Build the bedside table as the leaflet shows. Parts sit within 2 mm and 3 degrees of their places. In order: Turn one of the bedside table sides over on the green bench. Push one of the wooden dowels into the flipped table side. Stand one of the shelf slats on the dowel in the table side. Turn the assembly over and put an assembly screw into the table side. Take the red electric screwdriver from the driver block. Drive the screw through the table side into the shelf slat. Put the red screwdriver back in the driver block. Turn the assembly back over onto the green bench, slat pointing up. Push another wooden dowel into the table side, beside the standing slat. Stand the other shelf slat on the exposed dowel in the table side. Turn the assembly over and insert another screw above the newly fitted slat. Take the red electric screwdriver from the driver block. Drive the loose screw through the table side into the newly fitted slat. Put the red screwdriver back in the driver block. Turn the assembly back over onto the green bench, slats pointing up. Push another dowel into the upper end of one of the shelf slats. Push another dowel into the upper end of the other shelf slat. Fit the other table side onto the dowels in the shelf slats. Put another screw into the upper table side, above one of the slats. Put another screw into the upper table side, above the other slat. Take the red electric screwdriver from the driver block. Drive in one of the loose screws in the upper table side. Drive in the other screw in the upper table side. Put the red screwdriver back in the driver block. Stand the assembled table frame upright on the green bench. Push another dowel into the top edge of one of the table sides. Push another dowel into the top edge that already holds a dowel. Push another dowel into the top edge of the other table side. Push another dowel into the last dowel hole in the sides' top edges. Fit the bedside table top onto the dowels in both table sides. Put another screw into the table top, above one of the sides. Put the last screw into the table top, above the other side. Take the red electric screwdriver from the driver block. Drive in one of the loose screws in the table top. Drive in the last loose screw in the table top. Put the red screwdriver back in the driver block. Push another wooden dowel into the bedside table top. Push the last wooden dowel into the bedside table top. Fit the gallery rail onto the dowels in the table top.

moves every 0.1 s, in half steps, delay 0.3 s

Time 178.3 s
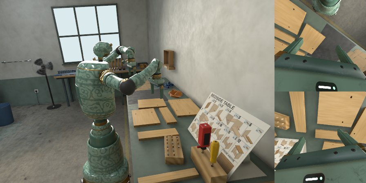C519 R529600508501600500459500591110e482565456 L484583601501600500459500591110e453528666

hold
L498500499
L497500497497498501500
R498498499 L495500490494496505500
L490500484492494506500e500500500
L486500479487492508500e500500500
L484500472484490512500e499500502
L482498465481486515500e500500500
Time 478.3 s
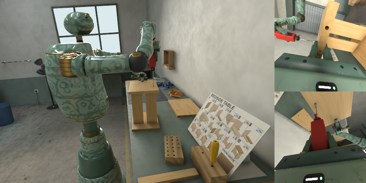C519 R524537509514587548404500529042e499527423 L506584543500500400502600500018e453540617

hold
hold
hold
hold
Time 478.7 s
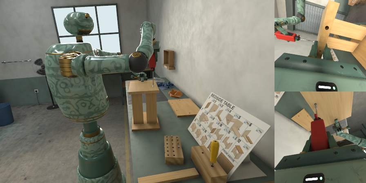C519 R524538509514587548404500529042e499527423 L506584543500500400502600500018e453540617

hold
hold
R502506501
hold
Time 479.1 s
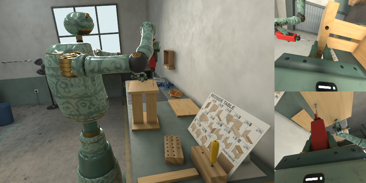C519 R524538509514587547404500528042e499527423 L506584543500500400502600500018e453540617

R502506501
R502508501
hold
R502508501
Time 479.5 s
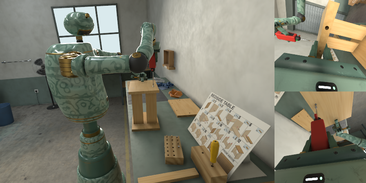C519 R524539509514587547404500528042e499528423 L506584543500500400502600500018e452540617

R502510501
hold
R502512501
hold
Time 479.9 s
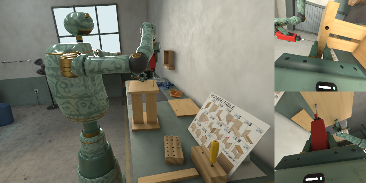C519 R524539509514587548404500528042e499528423 L506584543500500400502600500018e453540617

R502512501
R502514501
hold
R502514501
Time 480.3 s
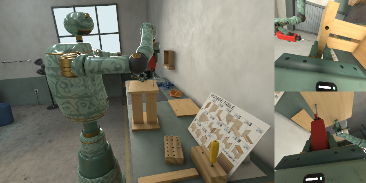C519 R524539508514587548404500528042e499528423 L506584543500500400502600500018e453540617

R502516501
hold
R504516501
R504518501
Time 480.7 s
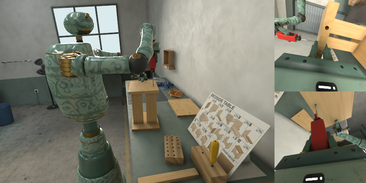C519 R524540508514587548404501528042e499529422 L506584543500500400502600500018e453540617

hold
R502518501
R504518501
R504518501
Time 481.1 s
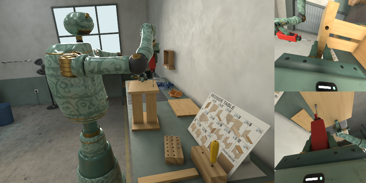C519 R524540508514587548404500528042e499529422 L506584543500500400502600500018e453540617

hold
hold
hold
hold
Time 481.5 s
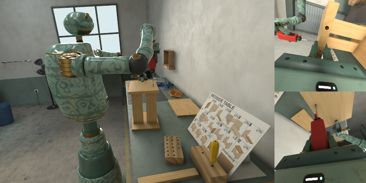C519 R524540508514587548404500527042e499529422 L506584543500500400502600500018e453540617

hold
hold
R502514501
R502516501
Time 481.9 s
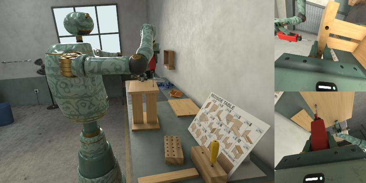C519 R524541508514587548404500527042e499529422 L506584543500500400502600500018e453540617

hold
R504516501
R504516501
R504516501
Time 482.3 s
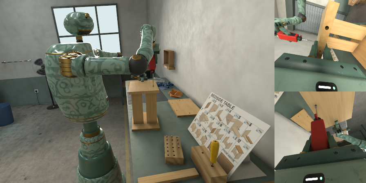C519 R524541508514587548404501527042e499530422 L506584543500500400502600500018e453540617

R504516501
R504516501
R504518501
hold
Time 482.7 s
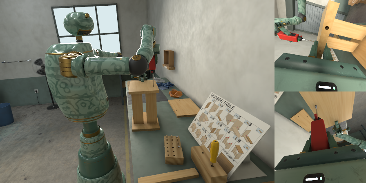C519 R524542508514587548404501527042e499530422 L506584543500500400502600500018e453540617

R504518501
R504518501
R504518501
R504518501
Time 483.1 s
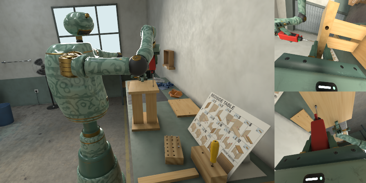C519 R524542508514587548404501527042e499530422 L506584543500500400502600500018e453540617

R504518501
hold
hold
hold
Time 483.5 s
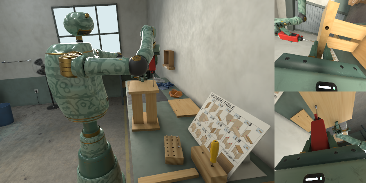C519 R524543508514587548404501526042e499531422 L506584543500500400502600500018e453540617

hold
hold
hold
R504514501
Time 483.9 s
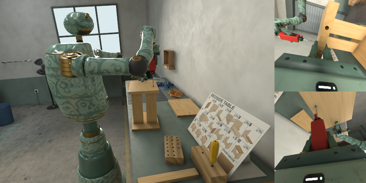C519 R524543509513587548403501526042e498531422 L506584543500500400502600500018e453540617

hold
R502514501
R504514501
R504516501
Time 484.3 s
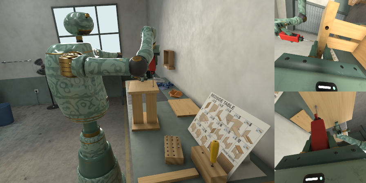C519 R524544509513587548403501526042e498531422 L506584543500500400502600500018e453540617

hold
R504516501
R504516501
R504518501
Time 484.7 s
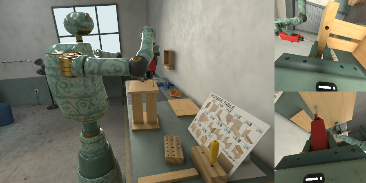C519 R524544509514587548403501526042e498532422 L506584543500500400502600500018e453540617

hold
R504518501
R504518501
Re499520504
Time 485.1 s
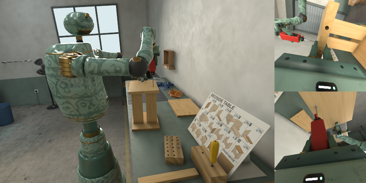C519 R524544509514587548403501526042e498532422 L506584543500500400502600500018e453540617

hold
R506518502
hold
hold
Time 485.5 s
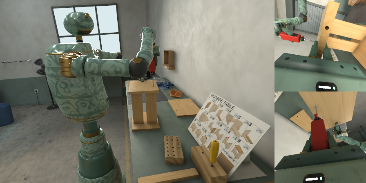C519 R524545509513587548403501525042e498533422 L506584543500500400502600500018e453540617

R504518501
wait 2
R506508500
R506500500
R504498499499504502500
R500496500500498500500
R500494500501498498500
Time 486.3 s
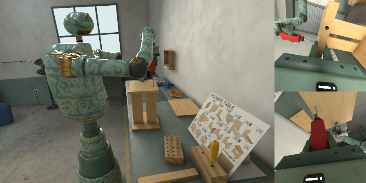C519 R524545508513587548403501525042e498533422 L506584543500500400502600500018e453540617

R500492500501500498500
R500486500
R500484500
R500488500
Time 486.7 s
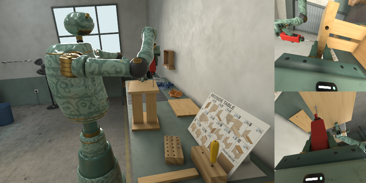C519 R524544509511587548403500524042e498533423 L506584543500500400502600500018e452540617

hold
hold
hold
R505478489500502500500 L500502500500500500532
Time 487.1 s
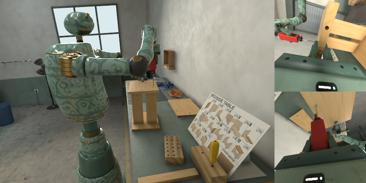C519 R524542509512587548403500524042e499531423 L506584543500500400502600500018e452540617

R518462476501506498500
R543478449500518494500 L498502499
R565508420500528492500
R569532406501532496500
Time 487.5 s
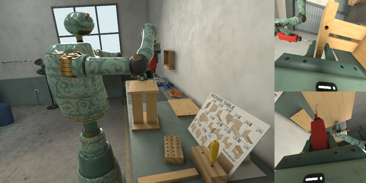C519 R526538506513587548403501526042e499528422 L506584543500500400501600500050e453540617

R564544403500532500500 L499498504
R557552405499532502500e479540445 L501498532
R551556409499532502500 L500500561
R550558409499532504500 L498500575
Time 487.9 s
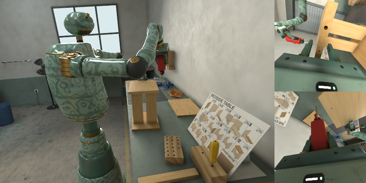C519 R541544488527586544412504547042e496533409 L506584543500500400501600500050e452540617

R546560406499532504500 L499500571
R544560405501534504500 L500500542
R542560404501534504500
R541560402499534502500
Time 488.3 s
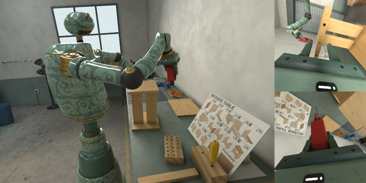C519 R551555470533587537423502564042e492539401 L506584556500500400502600500050e450540619

R539560403499534502500
R537560403499534502500
R537560403500534500500
R535560402500534500500
